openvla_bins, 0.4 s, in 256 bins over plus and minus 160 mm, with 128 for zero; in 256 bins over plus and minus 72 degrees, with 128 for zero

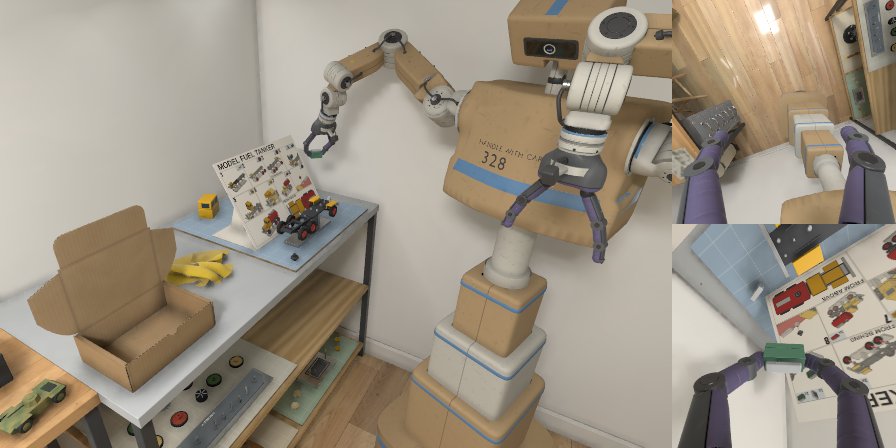R -73 -264 1470, -27 63 73, -87 17 -47, 39, tips 0 -28 146, 0 28 146. L 357 20 665, -3 89 46, -66 -36 66, 126, tips 0 75 146, 0 -74 147. Base. Camera 690, 3 -89 -46

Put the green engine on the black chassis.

140 201 104 127 98 104 49 128 128 128 128 128 128 128 128 128 128 128 128 255 128 128 128 128 128 128 128 128 128
